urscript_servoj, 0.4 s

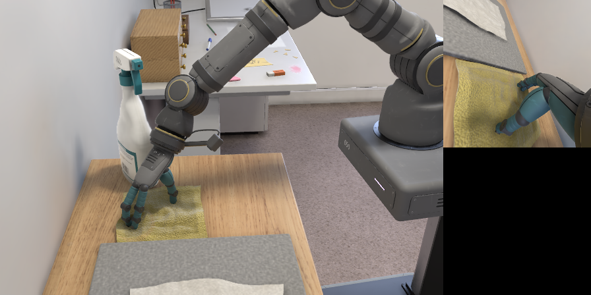R joints -4 46 -1 84 54 27 -79, 608 103 12, 2 1 -100, 79 61 2, 81, tips 13 -7 103, 18 89 104, 3 89 105. Torso joints 493. Camera 605 817 549, -15 -85 -50, -98 18 -2
servoj([-0.0710, 0.8019, -0.0253, 1.4700, 0.9414, 0.4701, -1.3747])
rq_move(0)
set_thumb([0.013, -0.007, 0.103])
set_index([0.018, 0.089, 0.104])
set_middle([0.003, 0.089, 0.105])
set_torso([0.493])

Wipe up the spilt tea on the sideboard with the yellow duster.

servoj([-0.0745, 0.8119, -0.0303, 1.4679, 0.9393, 0.4681, -1.3671])
set_thumb([0.015, -0.005, 0.104])
set_middle([0.001, 0.086, 0.106])
